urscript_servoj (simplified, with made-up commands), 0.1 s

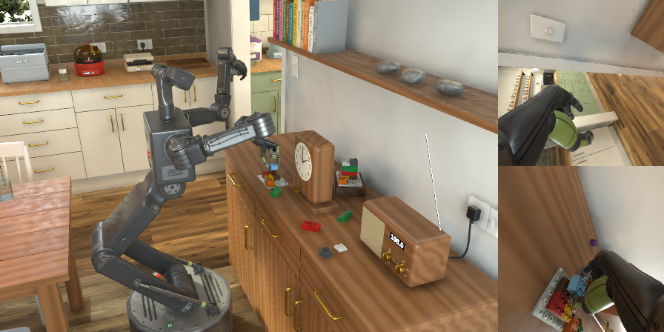R joints 109 14 -108 111 65 -99 80, 460 -77 56, 3 -53 -85, 100 8 -1, 16, tips 15 25 124, 15 66 125, 7 45 62, -10 42 56, -22 41 51. L joints 79 24 12 87 -23 -115 -55, 481 540 304, -8 61 -79, -99 -12 1, 26, tips 15 -18 124, 15 -75 126, 7 -43 74, -10 -40 66, -22 -39 59. Torso joints 332. Base. Camera -191 -1800 888, 27 87 -41, 95 -31 -2
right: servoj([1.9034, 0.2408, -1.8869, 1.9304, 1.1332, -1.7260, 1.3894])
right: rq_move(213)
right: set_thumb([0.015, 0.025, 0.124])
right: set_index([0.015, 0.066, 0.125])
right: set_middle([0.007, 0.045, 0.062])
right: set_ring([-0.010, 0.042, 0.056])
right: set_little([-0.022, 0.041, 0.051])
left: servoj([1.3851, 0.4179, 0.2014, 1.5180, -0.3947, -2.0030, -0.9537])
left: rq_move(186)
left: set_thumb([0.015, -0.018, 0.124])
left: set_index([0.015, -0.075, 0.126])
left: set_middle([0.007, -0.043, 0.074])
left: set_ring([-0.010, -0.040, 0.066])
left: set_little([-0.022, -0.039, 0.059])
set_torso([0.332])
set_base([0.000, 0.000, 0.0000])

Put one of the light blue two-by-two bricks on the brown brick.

right: servoj([1.9037, 0.2445, -1.8878, 1.9324, 1.1312, -1.7236, 1.3873])
right: rq_move(253)
right: set_thumb([0.016, 0.039, 0.121])
right: set_index([0.017, 0.053, 0.122])
right: set_little([-0.021, 0.041, 0.051])
left: rq_move(187)
left: set_little([-0.021, -0.039, 0.059])
